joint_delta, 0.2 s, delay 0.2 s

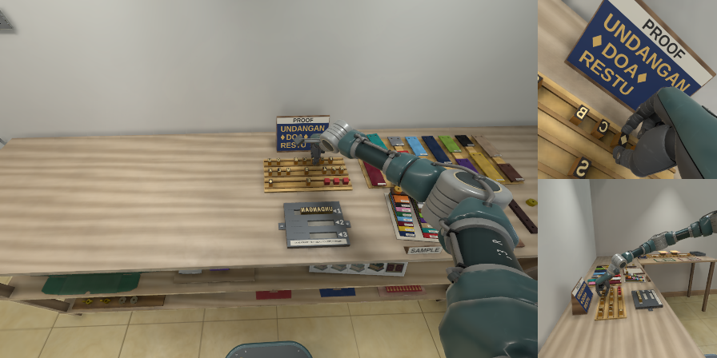R joints 65 35 -82 63 50 -44 41, 710 -202 34, 0 0 -100, 100 1 0, 7, tips 15 31 125, 15 62 125, 6 44 74, -10 40 66, -21 39 59. Torso joints 737. Base. Camera 130 -8 652, 62 -3 -78, -5 -100 0

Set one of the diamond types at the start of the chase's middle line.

R521513485524511487509493t501514496i501490497m500500498r500500498l500501498 B500500500
